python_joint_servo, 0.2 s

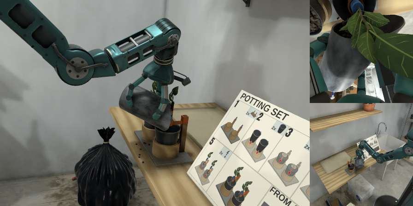R joints 19 37 79 27 -100 152, 535 -100 1056, -29 12 -95, -89 -39 22, 102, tips 0 -74 150, 47 27 153, -44 25 153. Torso joints 827. Base. Camera -69 -717 1367, 68 66 -32, 71 -70 7
arm.servo_j([0.328, 0.640, 1.382, 0.463, -1.746, 2.651])
arm.gripper.move(0.102)
arm.move_thumb(0.000, -0.074, 0.150)
arm.move_index(0.047, 0.027, 0.153)
arm.move_middle(-0.044, 0.025, 0.153)
torso.move(0.827)
base.move(0.000, 0.000, 0.000)

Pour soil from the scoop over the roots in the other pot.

arm.servo_j([0.333, 0.641, 1.381, 0.472, -1.748, 2.653])
arm.gripper.move(0.087)
arm.move_thumb(0.000, -0.047, 0.152)
arm.move_index(0.034, 0.019, 0.151)
arm.move_middle(-0.034, 0.019, 0.151)
